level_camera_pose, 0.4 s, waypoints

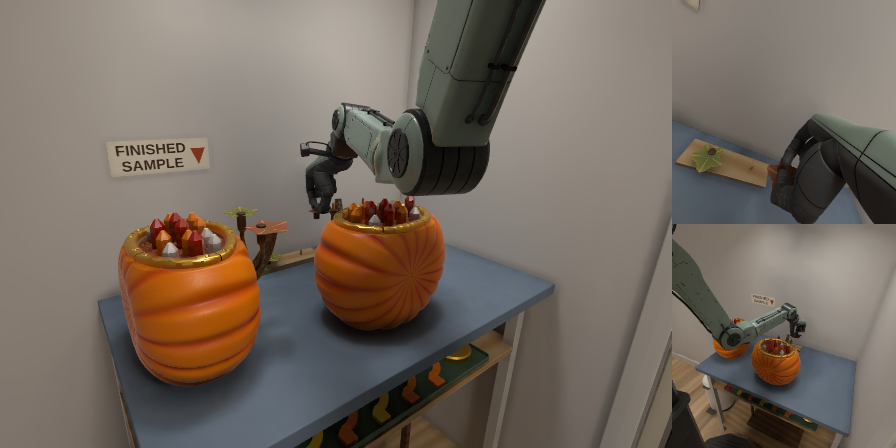R -41 264 906, -5 100 5, -38 -7 92, 1, tips 23 40 129, 24 68 131, 8 54 76, -14 52 68. Base. Camera 414, 1 31 95, 100 -2 0
R490566477495600505462493592001t500500500i500500500m500500500r500500500 B500500500

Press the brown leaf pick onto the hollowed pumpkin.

R497555471493600500425495566000t501507497i501493497m500499501
